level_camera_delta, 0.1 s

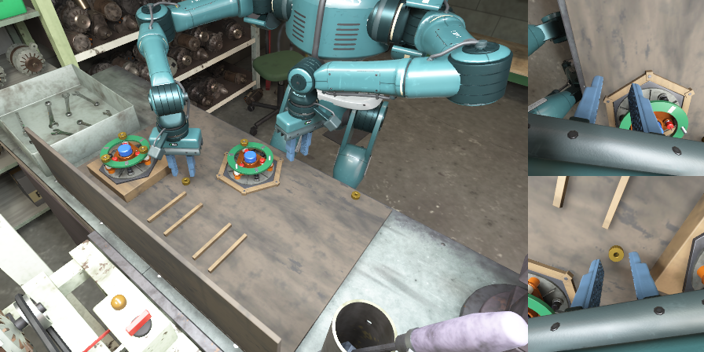R -204 590 601, -1 100 0, -100 -1 3, 33. L 83 555 629, -2 100 -2, -84 -2 -54, 33. Base. Camera 650, 0 71 70, 100 0 0

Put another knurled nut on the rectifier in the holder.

R500500500500500500500 L527505485501446500500 B500500500
